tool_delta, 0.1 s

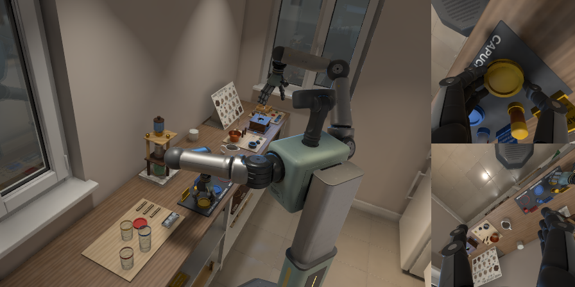R 369 637 1563, 0 100 0, -87 0 -50, 126, tips 0 -75 145, 23 74 147, 0 74 147, -23 74 147. L 39 1164 1300, 3 100 0, -99 3 -16, 68, tips 0 44 145, 23 -36 147, 0 -42 147, -23 -33 146. Base. Camera 1198, 5 52 85, 100 -9 0

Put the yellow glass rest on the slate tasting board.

L500500500500500500501t500501500i500499500m500500500r500499500 B500500500
